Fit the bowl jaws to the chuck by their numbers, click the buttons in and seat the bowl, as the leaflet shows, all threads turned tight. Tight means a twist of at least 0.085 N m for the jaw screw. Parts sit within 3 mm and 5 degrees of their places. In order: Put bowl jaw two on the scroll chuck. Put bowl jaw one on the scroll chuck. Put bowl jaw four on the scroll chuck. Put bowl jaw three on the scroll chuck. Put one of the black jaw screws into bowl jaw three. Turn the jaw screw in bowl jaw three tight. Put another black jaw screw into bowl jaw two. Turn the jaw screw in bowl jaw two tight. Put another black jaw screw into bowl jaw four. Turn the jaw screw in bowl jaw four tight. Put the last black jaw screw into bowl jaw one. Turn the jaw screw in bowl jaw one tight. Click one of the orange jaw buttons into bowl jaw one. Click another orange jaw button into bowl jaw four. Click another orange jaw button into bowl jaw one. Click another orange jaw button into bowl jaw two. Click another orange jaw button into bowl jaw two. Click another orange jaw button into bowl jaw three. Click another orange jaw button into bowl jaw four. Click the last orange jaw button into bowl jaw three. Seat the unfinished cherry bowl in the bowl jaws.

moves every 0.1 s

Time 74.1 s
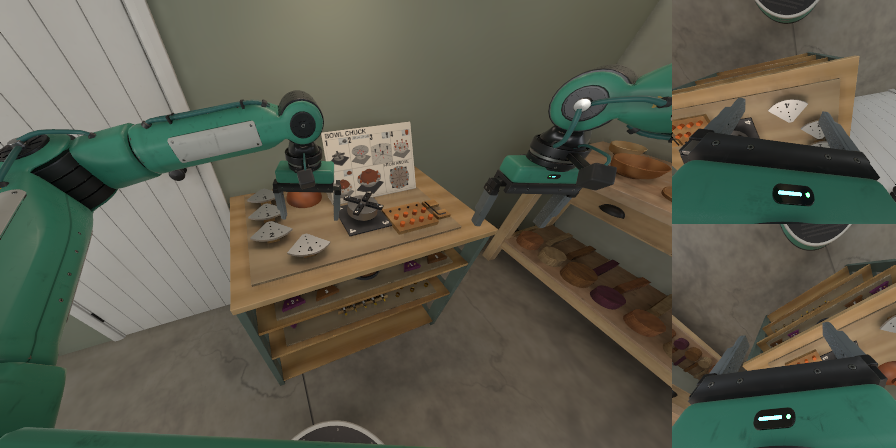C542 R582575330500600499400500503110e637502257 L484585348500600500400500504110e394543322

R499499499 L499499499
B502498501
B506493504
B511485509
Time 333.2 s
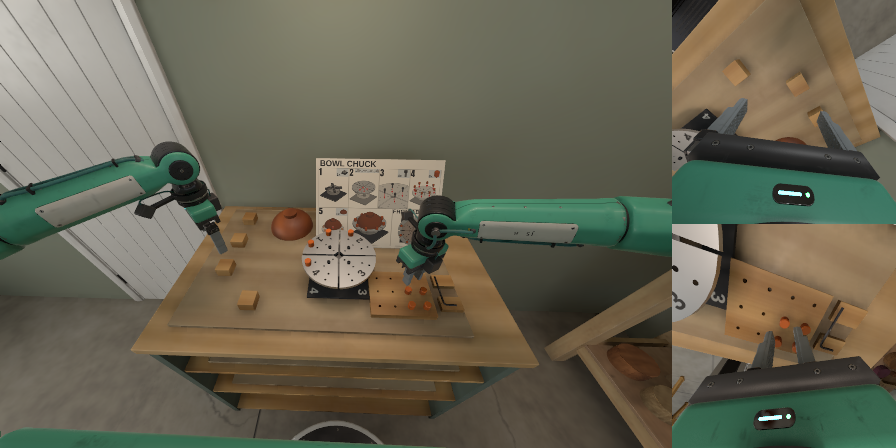C542 R549631335500600500589500546028e632552299 L418608353500600500431500572104e351560287

R501514499
hold
hold
R500499499
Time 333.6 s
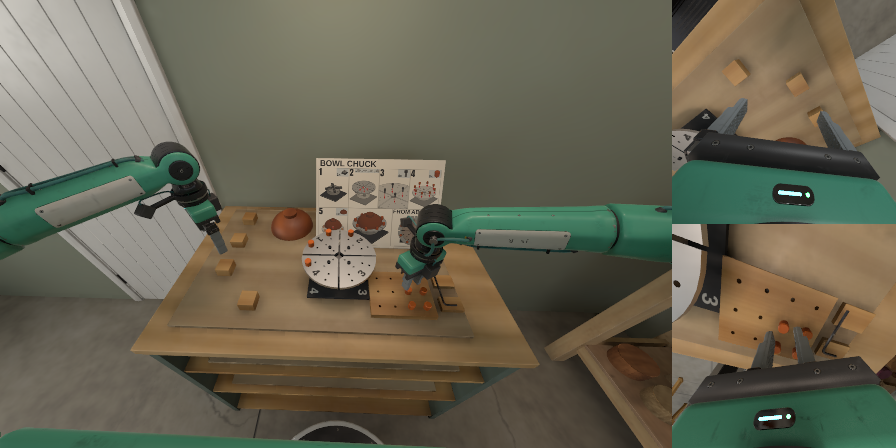C542 R549635335500600500589500546028e631554299 L418608353500600500431500572104e351560287

R500501499
R500507499
R500513499
R500516499
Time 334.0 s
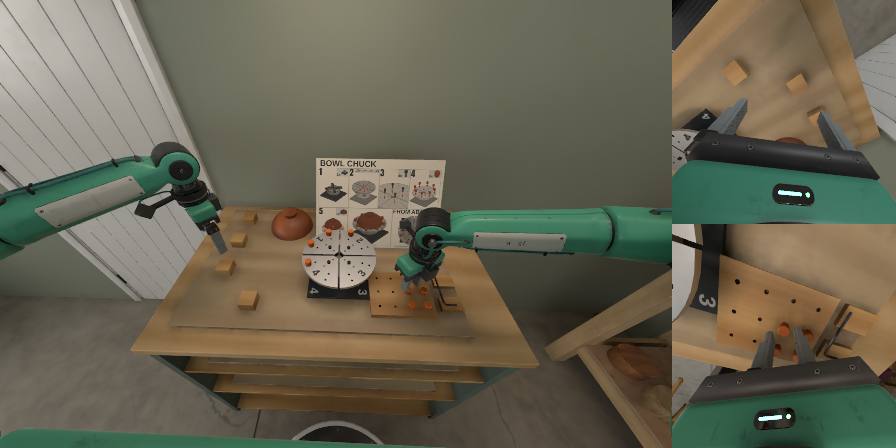C542 R549638335500600500589500546028e631556300 L418608353500600500431500572104e351560287

R500515499
R500510499
R501504499
R501500499
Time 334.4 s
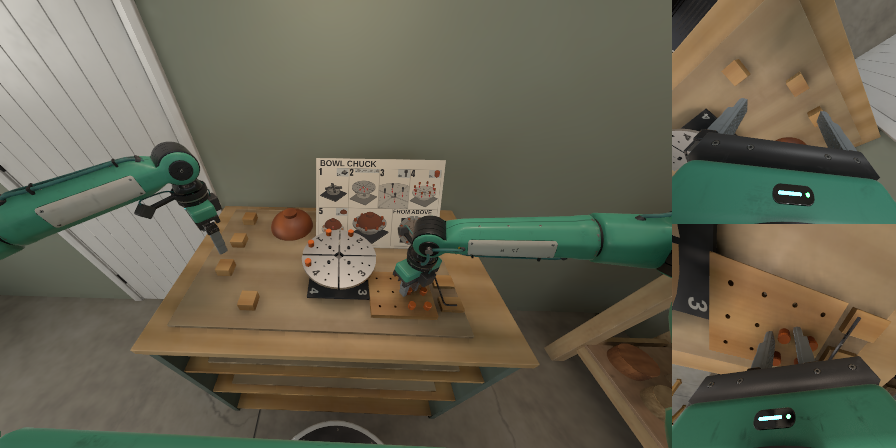C542 R549643335500600500589500546028e631558300 L418608353500600500431500572104e351560286

hold
R500500499500500500471
hold
R500499499
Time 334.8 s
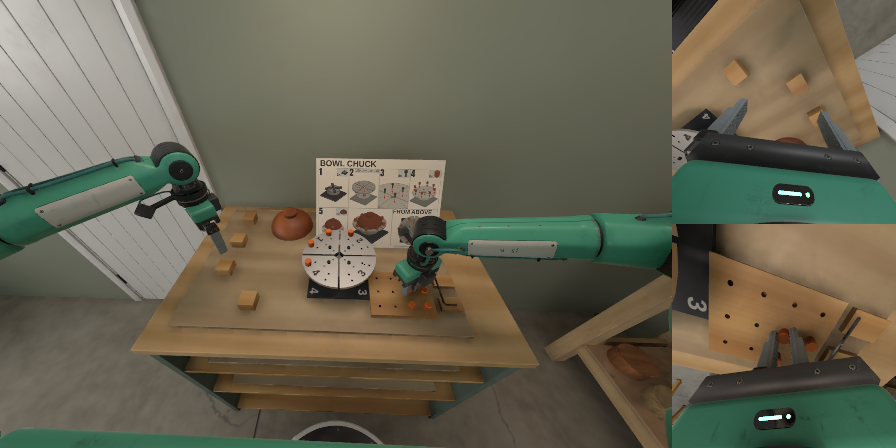C542 R549643335500600500589500546017e631558301 L418608353500600500431500572104e351560287

hold
hold
hold
R500494499
R501488499e501492499
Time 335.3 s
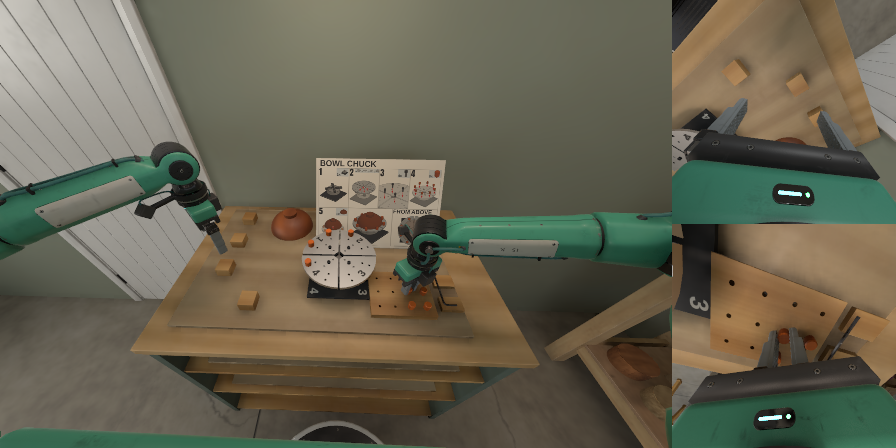C542 R549642335500600499589500546016e631558300 L418608353500600500431500572104e351560286

R501479499e500487499
R500470499
R497458501
R493452506
